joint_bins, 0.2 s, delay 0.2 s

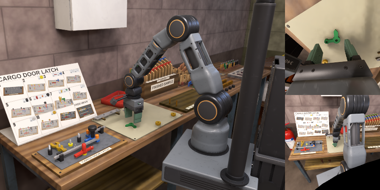R joints 12 23 120 0 37 -75, 440 -82 47, 0 0 -100, 89 -46 0, 64. Torso joints 510. Base. Camera -83 941 562, 40 -86 -33, -90 -43 3

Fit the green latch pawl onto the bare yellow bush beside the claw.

128 135 129 128 121 128 174 128 128 128 128
